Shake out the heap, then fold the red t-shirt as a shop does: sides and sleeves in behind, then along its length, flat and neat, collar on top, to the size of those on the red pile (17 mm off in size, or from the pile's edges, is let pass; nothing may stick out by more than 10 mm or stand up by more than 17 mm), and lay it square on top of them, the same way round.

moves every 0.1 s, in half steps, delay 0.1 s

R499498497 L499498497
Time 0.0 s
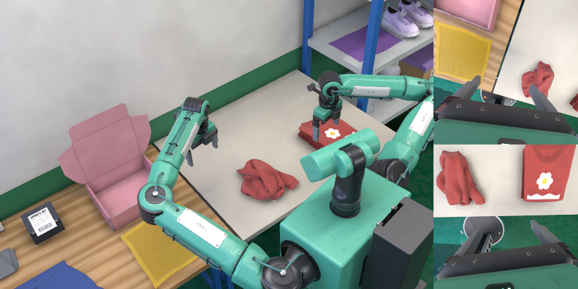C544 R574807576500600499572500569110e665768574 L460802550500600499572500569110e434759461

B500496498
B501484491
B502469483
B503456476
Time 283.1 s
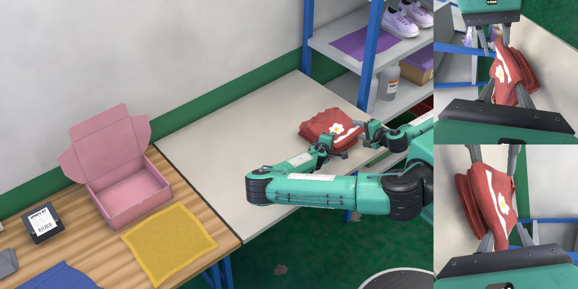C544 R611840615447535577481406529047e724803608 L587840599546537580482593467048e510779488

R515498479e503500499 L488498477
R516498477e503500499 L488498477
R515498479e504502498 L488498477
R516500477 L488498477
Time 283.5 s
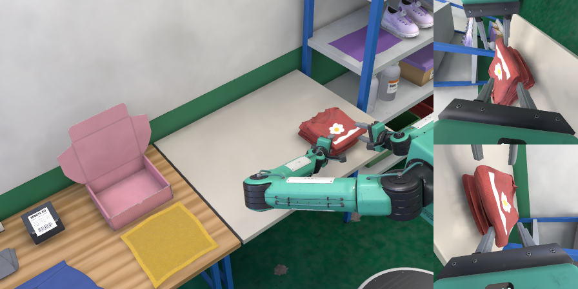C544 R614840611447535577480406528050e726803607 L584840595546537580482593467051e509780483

R515500479 L490498478
R516500477 L489498475
R515500479 L490498478
R510500487 L495498485
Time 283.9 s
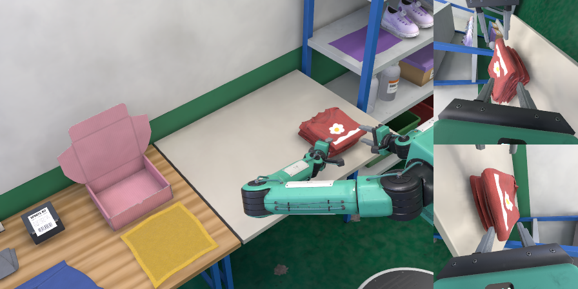C544 R617841606447535577480406529050e727805606 L582840590546537580482593467051e507780477

hold
hold
L500500500
hold
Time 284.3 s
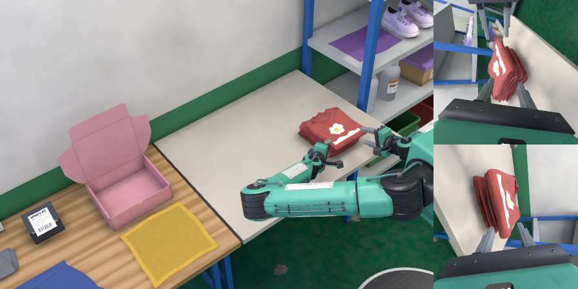C544 R618841604447535577480406529050e728805606 L581840588546537580482593467051e507780475

R503498499500500500489 L504498498500498500489
R507504500500498500500 L512504495502486501500e502492520
R511510502500496500490 L521510492503472499489
R513514501500494500500 L525512489503464499500
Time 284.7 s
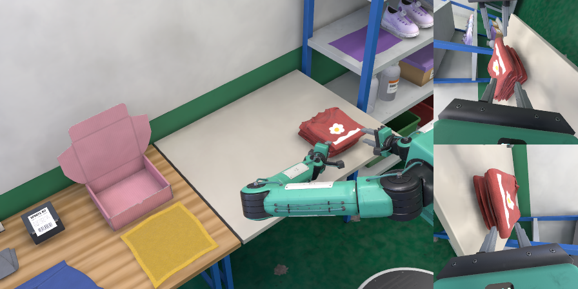C544 R619841604447535577480406529039e728805606 L581841588543537582483593467040e507779476

R512516500500492500490 L524516486500464500490
R512516500502494501500 L524516486500464500500
R511514502500494500495 L524516486502464501495
R504506500500496500500 L521508496502466501500e528542544
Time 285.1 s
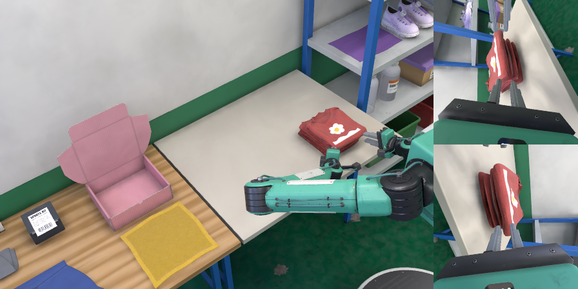C544 R621845605443534575479406527020e733805605 L587844586520536591493593464020e510784483

R503500499500498500495 L520502509502466501495e531538553
R501498498500500500500 L519500516503468499500e538540555
L519500516503468499497
L520500514500466500500
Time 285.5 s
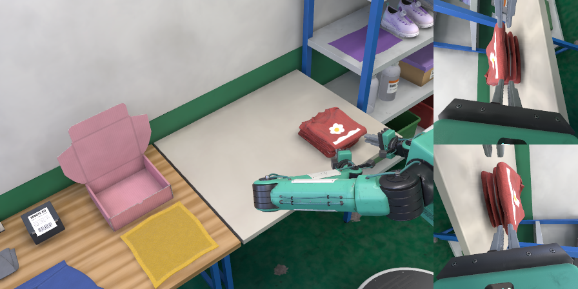C544 R622846605442535573479406527010e734804605 L591845587497535594501594465010e517793493

R501498498500500500490 L521498512500466500495
L521498512502468501500
R500498500 L516500512502470501500
R494498506 L507500511502482501500e533518531
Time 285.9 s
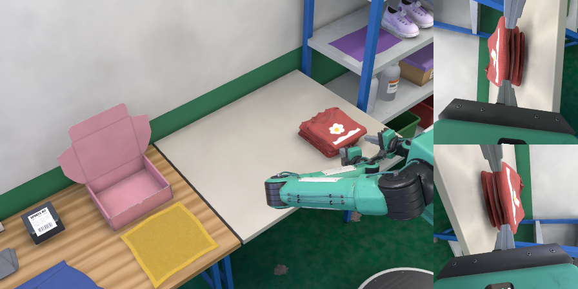C544 R622846605442535574479406527000e734804605 L595846590474535590510594467000e527804504

R490498513 L496498511500494500500
R486496515e489490507 L490498513
R487496514 L487498514
R492498509 L492496509
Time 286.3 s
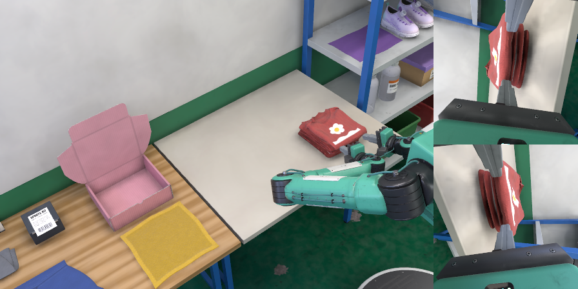C544 R620846608442535574479406527000e733803606 L595846594466535587513594468000e531805508

R496500507 L495496504
R497498505 L498498503
R495498504 L495498504
R495498504 L495498504
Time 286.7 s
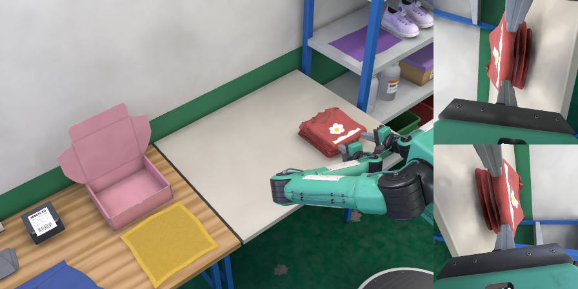C544 R619846610442535574479406527000e732802606 L594846596466535588513594468000e531805508

R495498504 L495498504
R495498504 L498498503
R495498504 L496498502
R495498504 L496500502
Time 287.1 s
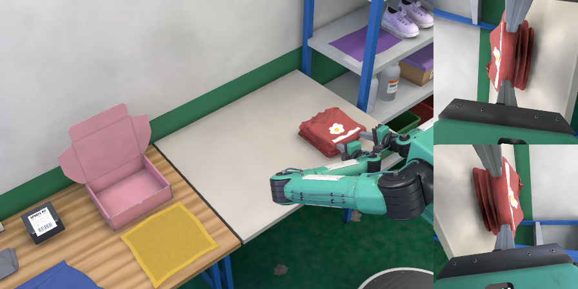C544 R618846612442535574479406527000e732802606 L593846597466535588513594468000e531804508

R495498504 L495500504
R495498504 L497498505
R495498504 L498498503
R495498504 L496498502
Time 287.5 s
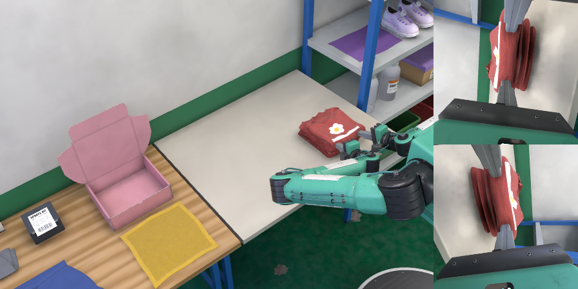C544 R617846613442535574479406527000e731802607 L592846598466535588513594468000e531804508

R497498505 L496498502
R497498505 L495498504
R495498504 L496498502
R496498502 L497498501
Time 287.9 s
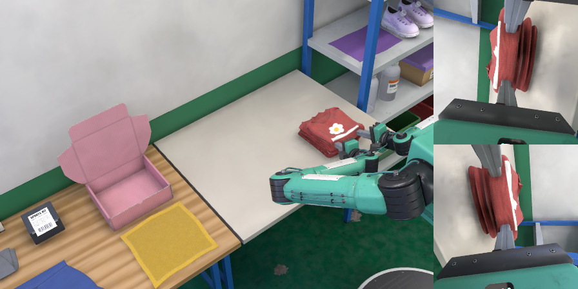C544 R616846614442535574479406527000e731802607 L591846599466535588513594468000e530804508

hold
hold
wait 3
R504498493 L504498493
R507498488 L506498490
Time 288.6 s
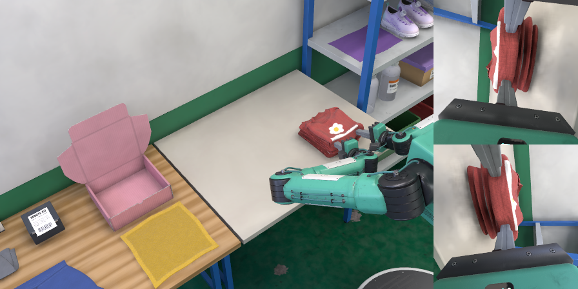C544 R615846615442535574479406527000e730802607 L591846599466535588513594468000e530803508

R508498486 L510498487
R508498486 L510498487
R509498484e502498501 L510500487
R509498484e502498501 L508498486
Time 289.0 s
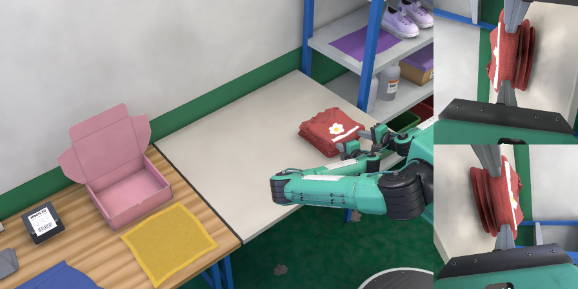C544 R617846613442535574479406527000e732802606 L592846597466535588513594468000e531804508

R513496482e504498500 L510496483
R516494477 L512494479e502500504
R517492475 L516492477e504500505
R515490479 L514488480
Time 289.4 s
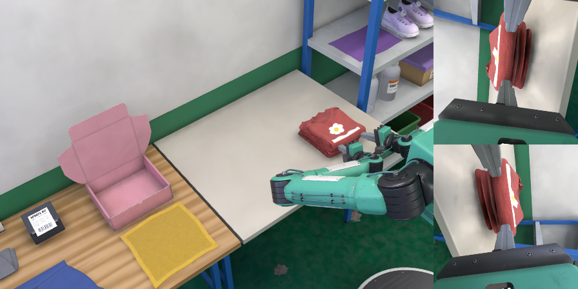C544 R620845609442535574479406527000e733802606 L595845594466535588513594468000e531805508

R507476492492498493500 L504474489490502497500
R499458509483494485500 L494458499479504492500
R494446515481492482500 L488450505476504490500
R493450517479492481500 L486452508474504489500
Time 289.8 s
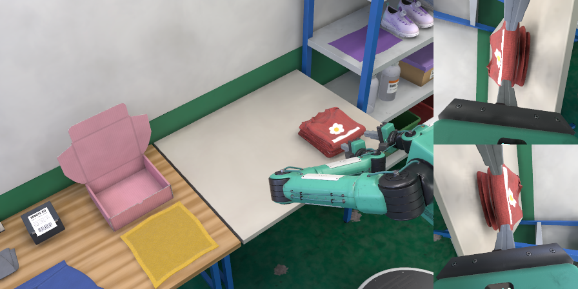C544 R621840608442542570473409532000e735797608 L596840592469542585514591460000e529802508

R482466531479492481500 L480466523473504491500e478442510
R471482546477492480500 L470482540471506490500e484444511
R469492553478492478500 L463492548471506490500
R468490555478490478500 L463490548471506490500
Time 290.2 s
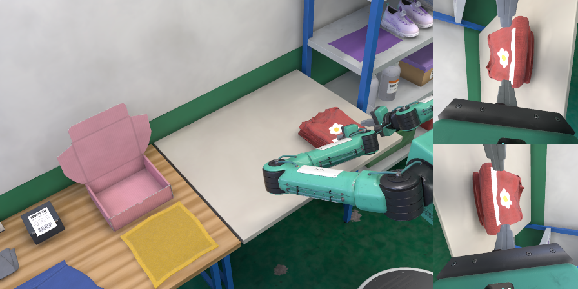C544 R617833616447563557456422546000e732782614 L590833599476563574519578440000e524788510

R469488553478490478500 L464490546470506492500
R469490553477492480500e458450517 L467490545471506490500
R466498550481496482500 L465498547476504490500
R464508549484498484500 L463508548479502492500
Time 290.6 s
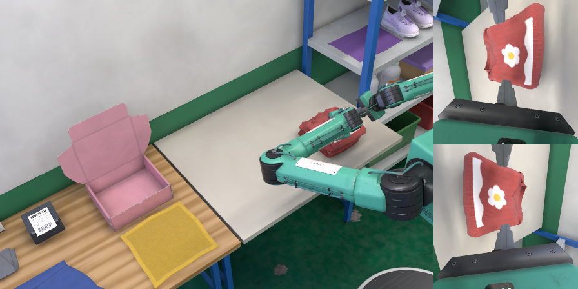C544 R610832627454577543443437553000e726774617 L583832608483577561521563425000e523781512

R464514546486500485500 L465512547481500496500
R465512547488500486500 L465512547481500496500
R466512550488500486500 L464512549482500494500
R468512546489500487500 L468512544482500494500
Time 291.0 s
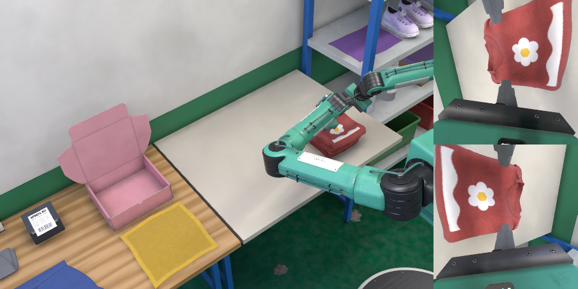C544 R603834638463587534436450559000e714771618 L575834619487587548523550416000e527779518

R479506527493500491500 L480506526
L494500506
hold
L502496497500500500500
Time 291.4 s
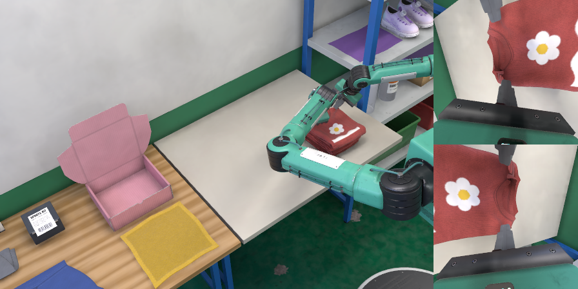C544 R598836645469591528433458561000e706771618 L571836626489591541524542413000e530778522

hold
hold
hold
hold
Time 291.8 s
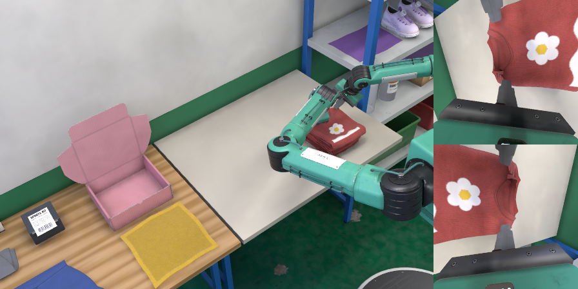C544 R598836645469591529433458561000e706771618 L571836626489591541524542413000e530778522

R506508494500504500500 L502510492500494500500e504500505
R511520493500508500500 L504522489500490500500
R514526492500510500500 L504524489500490500500
R513524494500510500500 L504524489500490500500
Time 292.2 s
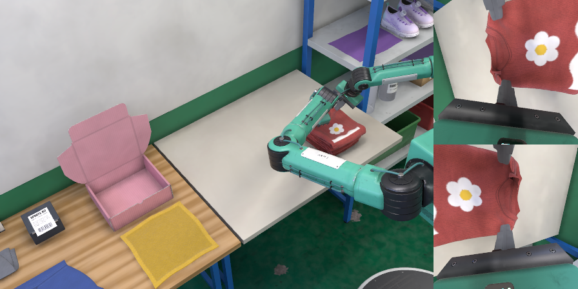C544 R599838644470591529435458563000e707772618 L571839625488591540527542413000e531778522

R510518494 L502518492500492500500
R505512496 L500512496
R501508498e496498500 L501508498
R501510498e491502499 L502510497
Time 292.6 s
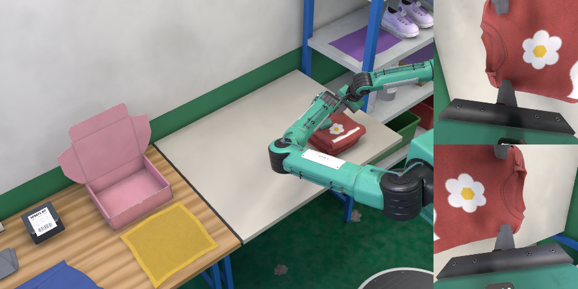C544 R601843644471591531438458566000e708774618 L572843623486591540532542415000e531781522

R501508498 L500510496
R499510497 L499508497
R497504501 L499504502
R496500502 L497500505
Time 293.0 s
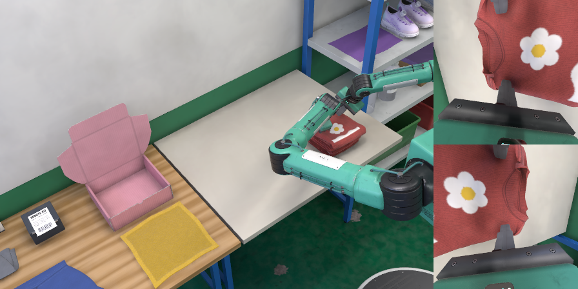C544 R601845644471591531438458566000e707774618 L572845623486591540532542415000e532782522

R494498506 L494498506
R494498506 L494498506
R494498506 L494498506
R496498507 L494498506
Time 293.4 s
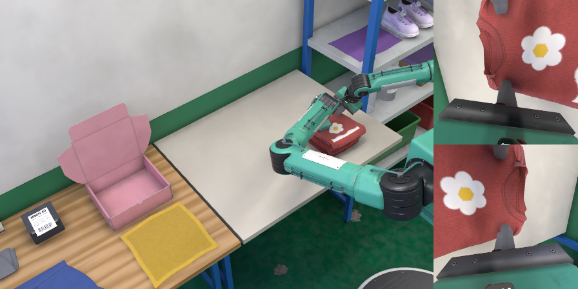C544 R600846645471591531438458566000e706775618 L571846625486591539532542415000e532782523

R496498507 L494498506
R494498506 L496498507
R494498506 L496498507
R496498507 L494498506
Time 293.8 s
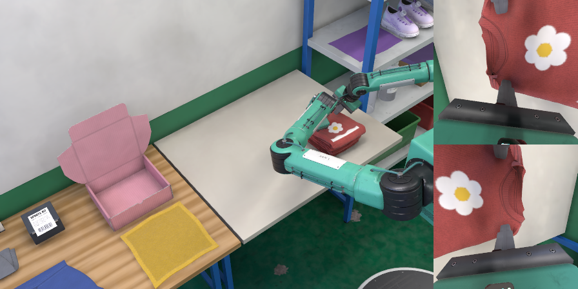C544 R599846647471591531438458566000e705775618 L569846627486591539532542415000e533782523

R494498506 L494498506
R495498504 L494498506
R494498506 L494498506
R494498506 L494498506
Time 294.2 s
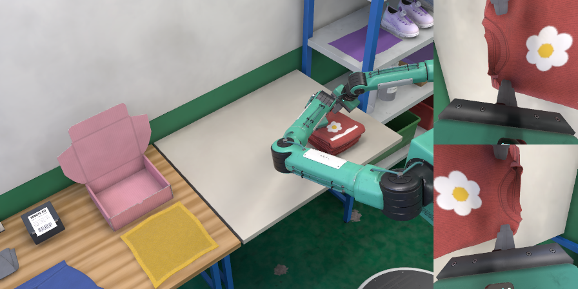C544 R598846649471591531438458566000e703775617 L568846628486591539532542415000e534782524

hold
L498498499
hold
hold
hold
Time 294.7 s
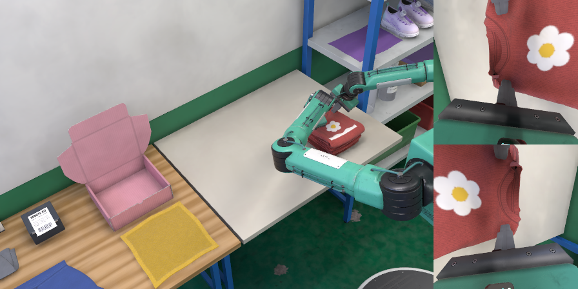C544 R597846649471591531438458566000e702775617 L567846629486591540532542415000e534782525

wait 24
R500498500500500500510 L500498500500500500510
R499498502498504499508 L499498502498496499508
R497498501495508497503 L499498502496492500504
R496496502496510495500 L498498503494492499500
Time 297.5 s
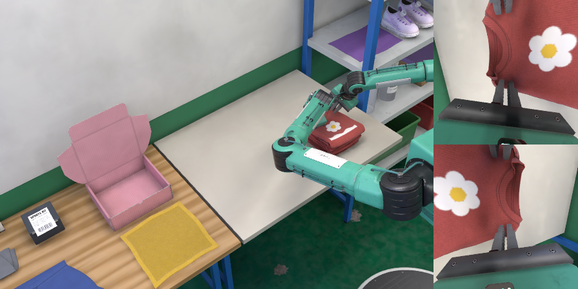C544 R597846650473591530439459568007e702775617 L567846630485591538534541415006e534782525

R496496502496508495505 L500496504493492496506
R496498502494506494500 L498496503493492496500
R496498502494506494504 L498498503493494496505
R498496503493506496500 L498498503493494496500
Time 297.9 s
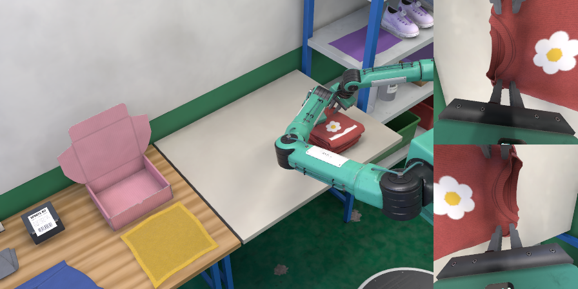C544 R596845651479594527441465573021e697775617 L567845631486594532540535415021e538781528

R499498502493504496505 L499498502493494496504
R499498502496504495500 L497498501494494499500
R497498501496504495504 L499498502494494499505
R496496502493506496500 L498498503493494496500
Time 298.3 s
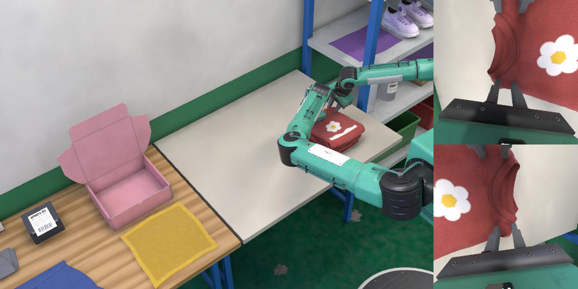C544 R595845652482595524443470576029e695775617 L566845632486595527544530415030e540781530

R496498502493506496505 L498498503493494496504
R498498503496504495500 L496498502495496497500
R499498502496502495504 L497498501495498497505
R499498502495502497500 L497498501495498497500
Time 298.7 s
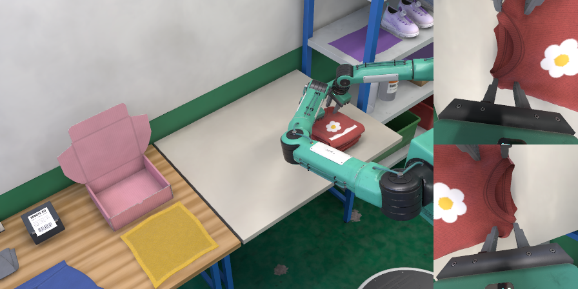C544 R595845653487597520444476580039e690774616 L565845633488597521548524416039e543781533

R498498503497502498505 L499498502497496498504
R498498503497504498500 L496498502497496498500
R499498502495504497504 L496500502497498498505
R499498502495502497500 L496500502495498497500
